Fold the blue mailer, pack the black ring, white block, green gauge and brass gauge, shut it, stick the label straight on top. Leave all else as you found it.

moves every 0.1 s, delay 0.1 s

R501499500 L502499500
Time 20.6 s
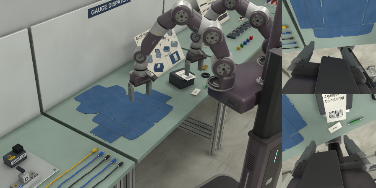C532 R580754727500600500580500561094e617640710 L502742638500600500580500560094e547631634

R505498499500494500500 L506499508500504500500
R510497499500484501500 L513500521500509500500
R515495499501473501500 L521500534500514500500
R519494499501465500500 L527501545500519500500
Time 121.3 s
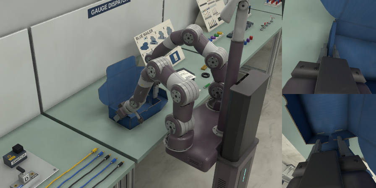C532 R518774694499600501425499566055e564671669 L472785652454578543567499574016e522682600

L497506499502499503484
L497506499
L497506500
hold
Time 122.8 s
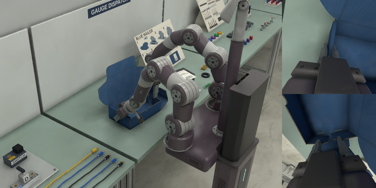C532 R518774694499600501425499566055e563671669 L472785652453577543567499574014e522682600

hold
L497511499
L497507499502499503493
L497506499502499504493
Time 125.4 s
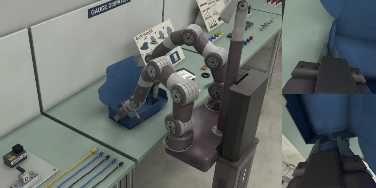C532 R518774694499600500425499566055e564671668 L472785652453577543567500574013e522681600

hold
hold
hold
hold
hold
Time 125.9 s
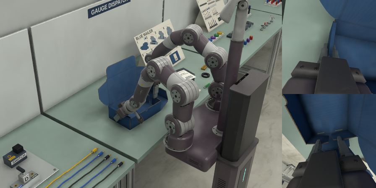C532 R518774694499600500425499566055e564671668 L472785652453577543567500574013e522681600

L498507499
L498509499
L498511499
L498513499
L498514499
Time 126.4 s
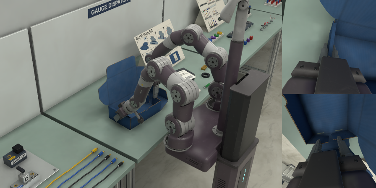C532 R518774694499600501425499566055e564671669 L472785652453577543567500574013e522682601

L498515499
L498516499
L498517499
hold
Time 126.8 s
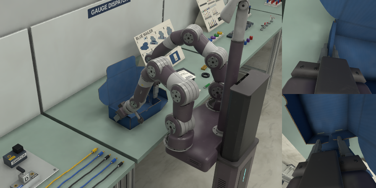C532 R518774694499600500425499566055e563671669 L472785652453577543567500574013e522682601

hold
R500500500 L497511499502500503508
R500493500500500499520 L497505499
R499482500500500500500 L498504499
R500474500500501501500
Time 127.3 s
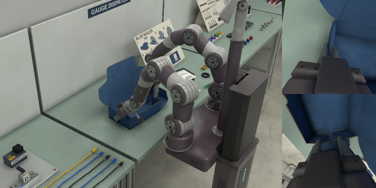C532 R518772694500600500425500566075e565670668 L472785652453577543567500574014e523681600

R501472502499508503500
R502474504498517506500
R505478508495528510500
R509484512493535513500
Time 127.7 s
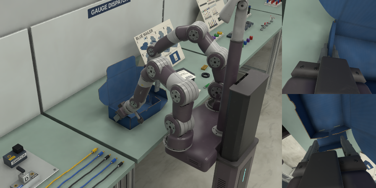C532 R519760695492600499439496579075e574664666 L472785652453577543567500574014e522681600

R512490515491538513500
R514495516488538513500
R514500518486537513500
R514503518484536512500
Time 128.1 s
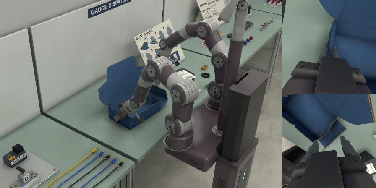C532 R525756702469595493493505600075e584662667 L472785652453577543567500574014e522681600

R512506518482535511500
R510510518480534511500
R508513517478533511500
R506514516478531510500
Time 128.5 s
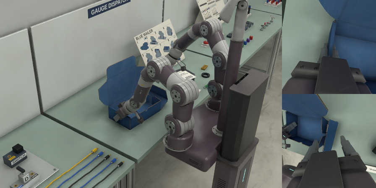C532 R530759710451587489536531588075e587664672 L472785652453577543567500574014e522681600

R505513513485520507500
R504510508493509503500
R502505504
hold
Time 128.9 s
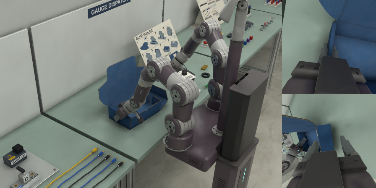C532 R532765716439578487556555562075e587668681 L472785652453577543567500574014e522681600

hold
hold
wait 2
R499500498
hold
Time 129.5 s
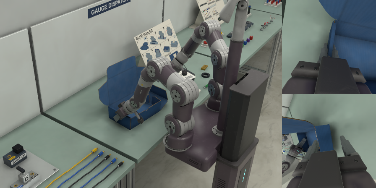C532 R532765716439578487556554562075e587669681 L472785652453577543567500574014e522681600

hold
hold
R499511500498500502500
R499524501496499504500
R497532499495500505500
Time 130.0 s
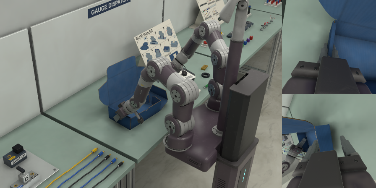C532 R532767716438577486555556562075e587670683 L472785652453577543567500574014e522681600

R493532493495500504519
R483521480495498502500
R474508470496497499500
R475498470497497498500 L498505499
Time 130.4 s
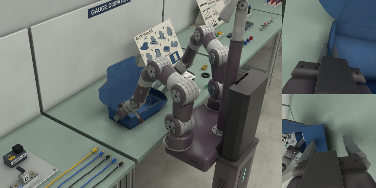C532 R528779712434572479551564558094e582679691 L472785652453577543567500574014e522681600

R481490476
R487485484499499499500
R490482489499499499500
R490481489499499499500
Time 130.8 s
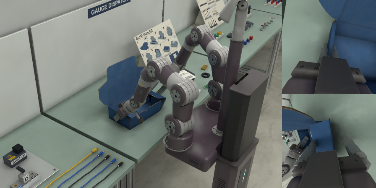C532 R520776702436573475551564557094e578676685 L472785652453577543567500574014e522681600

R489482487499498499500
R487485485498498500500
R485488484
R486494485498499500500 L499505499501500502500
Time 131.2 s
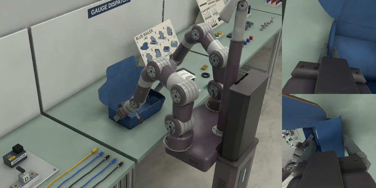C532 R515769697438573473551564557094e578672679 L472785652453577543567500574014e522682600

R489498488
R493500493
R497500497499500501476
hold
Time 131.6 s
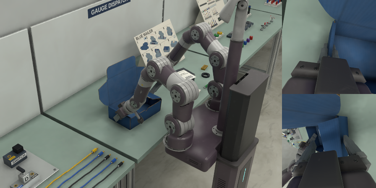C532 R511767692438573471551565557094e576671677 L472785652452577543567500574014e522681600

R500500499500500500500
L499505500
R499500499500500500485
R501505501503499497500
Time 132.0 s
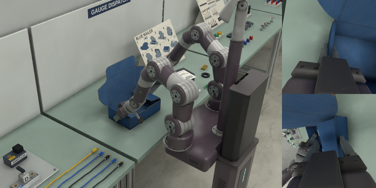C532 R511767693438574472551565557059e576671677 L471785652453577543567499574014e522682600

R502511501506499493494
R502514502509500490500
R500513502511500489500
R499511502512500490500
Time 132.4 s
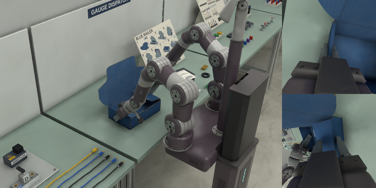C532 R512771694446581478556554563050e575671675 L472785652452577542567500574014e522681600

R498511502513501492496
R497516502517503493500
R495521503522503493500
R494523504525503493500
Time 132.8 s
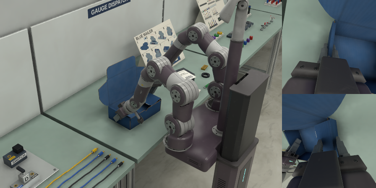C532 R511778695458591501563528572047e568671670 L472785652452577543567500575014e522681600

R495522505525502495483
R501513505521502500500
R505504504515501505496e507512487
R505501506511500507500
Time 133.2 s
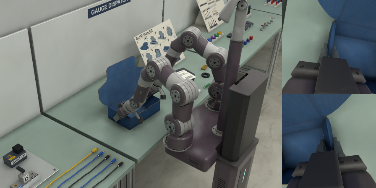C532 R510785697461586533566501575028e565675664 L471785652452577543567500574014e523682600

R503502508508500507500
R502503508505501505500
R502505506
hold
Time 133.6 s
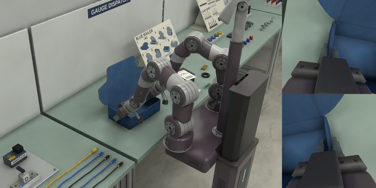C532 R511785698454579541566501575027e567678662 L471785652452577543567500575014e523682600

R503505504500500499473
hold
hold
R501504503
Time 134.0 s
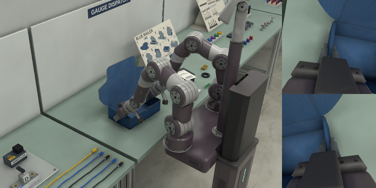C532 R511785698454579540567501575014e567678663 L471785652452577543567500574014e523682600

R501504503
hold
hold
R501504503501500501500
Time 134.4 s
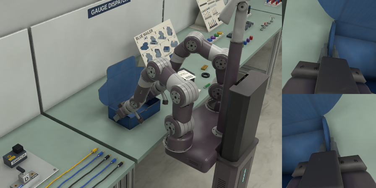C532 R511785698455579540566500575013e566678663 L471785652452577543567500574014e523682600

hold
hold
hold
hold
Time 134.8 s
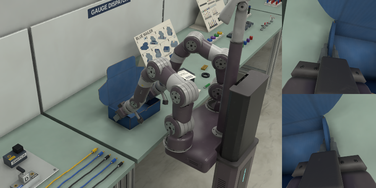C532 R511785699455579541566499575012e566678663 L471785652452577543567500574014e523682600

hold
hold
hold
hold
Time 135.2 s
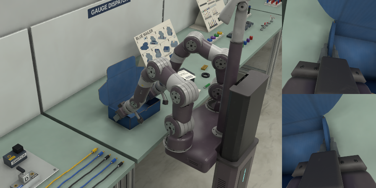C532 R511785699455579541566499575012e566678663 L471785652452577543567500574014e523682600

hold
R500503502500500501506
R500503501
hold
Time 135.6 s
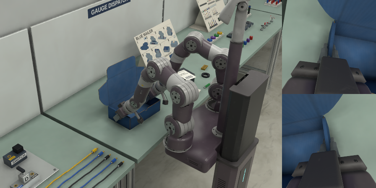C532 R511785699455579541566500575013e566678663 L471785652452577543567500574014e523682600

R500503501500500501506
R500505501
R500507501
R500508501
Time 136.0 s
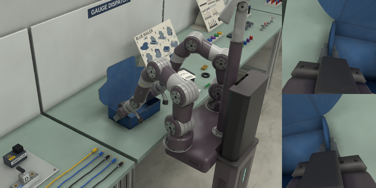C532 R511785699455579541566500575013e566678663 L471785652452577543567500574014e523682600

R500510501
R500512501
R500513501
R500514501
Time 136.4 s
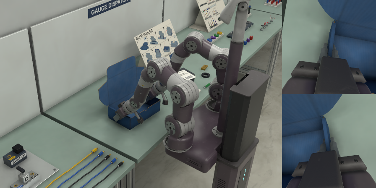C532 R511785699454579541566500575013e566678663 L471785652452577543567500574014e522682600

R500515501500500500506
hold
R500514501501500501506
hold
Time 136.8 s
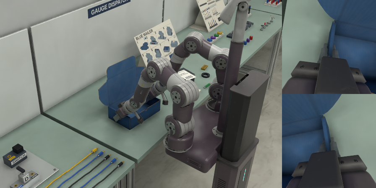C532 R511786699455579541567500574013e566678663 L471785652452577543567500574014e522682600

hold
hold
hold
R499512501501499501506
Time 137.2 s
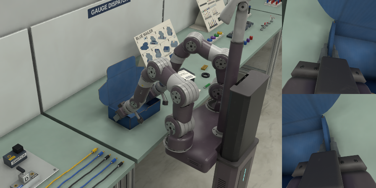C532 R511786699455579541567500574014e566679663 L471785652452577543567500574014e523682600

hold
hold
hold
hold
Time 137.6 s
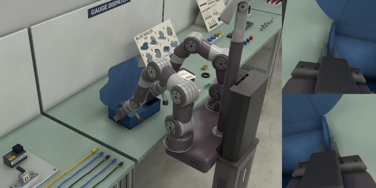C532 R511786698455580540566500575014e566679663 L471785652452577543567500574014e523682600

hold
R500502501500500499538 L503501500498500498538
R500493501498500498500 L506497500494499494500
R500490500494499496500 L506495501493500491500
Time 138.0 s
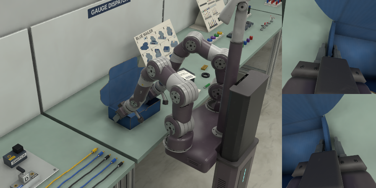C532 R511785699457582538567500575051e566677663 L473784652456581539566500575052e522679601

R502493497489497494500 L505495500494502487500
R501490495484495496500 L505492500497505482500
R500485494480493498500 L506487500500507479500
R502479493479493499500 L508479498501506479500
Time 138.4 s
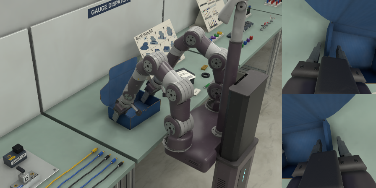C532 R511781697461591515562513578052e569672667 L475781652480591536570487571052e519676599

R504474493481495498500 L508474498500505481500
R506471493488499489500 L507472496491502487500
R509471494495502480500 L506471493482499493500
R511476497500502477500 L504476492478498497500
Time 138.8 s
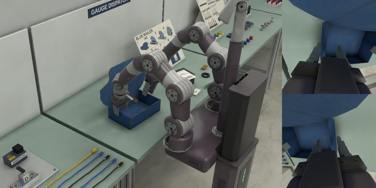C532 R514769694475597497563518576052e571666668 L478769650500597525568482571052e518671599

R509482500503502479500 L503482493479498500500
R505491501502502487500 L502491495487499501500
R502497500 L501497498
hold
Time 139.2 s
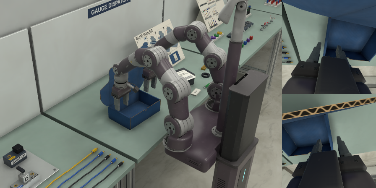C532 R516765694495600499567504574052e568666667 L478764649499600505567497575052e519670602

hold
hold
hold
R501500500 L500500499
R502500500 L500500498
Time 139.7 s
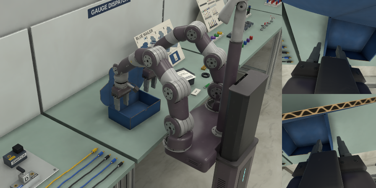C532 R516764694495600499566504575052e568666667 L478764648499600505567497574052e519670602

hold
hold
R501499499
hold
R501498500e497497501 L501498499e499500501
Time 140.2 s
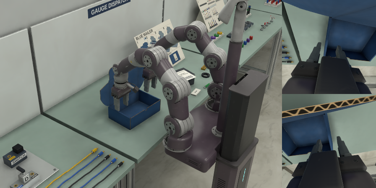C532 R516764694495600499566504575052e568666667 L478764648499600505567497574052e519670602

R501495500e497494501 L501495499e499497501
R501491499e498491500 L500490500e499492501
R501487499e499487500 L500486500e499487501
R501481499e499483500 L501481500e499483501
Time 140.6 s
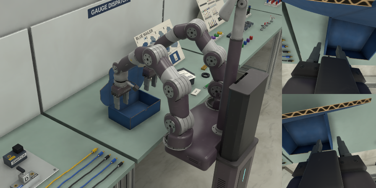C532 R516761694495600499566504575052e568662667 L478760648499600505567497574052e519667602

R501478499e500481499 L501478499e500481500
R501476499e501481499 L501476499e501481499
R500479500e500482500 L501479499e500482500
R500482500e499483500 L501482499e499483501
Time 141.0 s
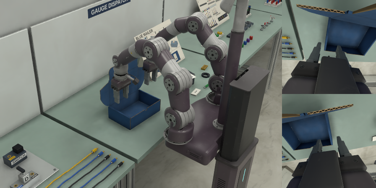C532 R516752694495600499566504575052e569655667 L478751648499600505567497574052e519660602

R501481500e499483500 L501482500e499483501
R501481499e499482500 L501481500e499483501
R501482499e499482500 L501481499e499482501
R501482499e499483500 L501482499e499483501
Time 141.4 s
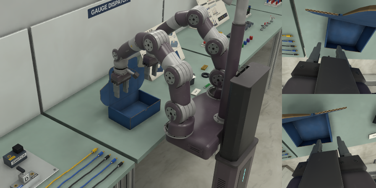C532 R516743694495600499566504575052e569645667 L478742648499600505567497574052e519650602

R501482499e499483500 L501482499e499484501
R501482499e499483500 L501481499e499483501
R501481500e499483500 L501481499e499483501
R501482500e499483500 L501483499e499484501
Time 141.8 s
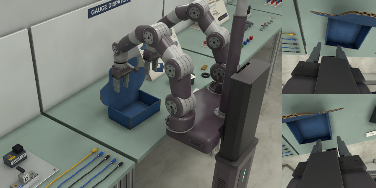C532 R516735694495600499566504575052e569637667 L478734648500600505567497574052e519642602

R501483499e498483500 L500483500e499484501
R500482499e499483500 L500482500e499483501
R500481499e499483500 L501481499e499482501
R501481499e499483500 L501481499e499482501
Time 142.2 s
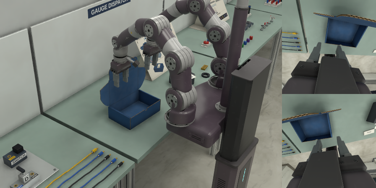C532 R516727694495600499566504575052e569629667 L478727648499600505567497574052e519634602

R501481499e499483500 L501481499e499483501
R501482500e499483500 L501482499e499484501
R501483500e499483501 L501483499e499484501
R501482499e499483500 L501482499e499483501
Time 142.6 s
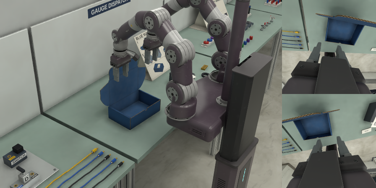C532 R516719694495600499566504575052e569622667 L478719648499600505567497574052e519626602

R501481499e499483500 L501481500e499483501
R501481499e499483500 L501481499e499483501
R501482499e499483500 L501482499e499483501
R501483499e499483500 L501483499e499484501
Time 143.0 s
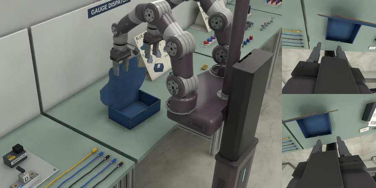C532 R516711694495600499566504575052e569614667 L478711648499600505567497574052e519618602

R501483500e499483501 L501482500e499484501
R501482500e499483500 L501481500e499483501
R501483499e498484500 L501484499e499484501
R501487499e497485501 L501488499e498486502
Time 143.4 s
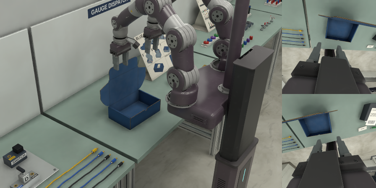C532 R516704694495600499566504575052e568606667 L478704648499600505567497574052e519611602

R501492499e497490501 L501492499e498490502
hold
hold
hold
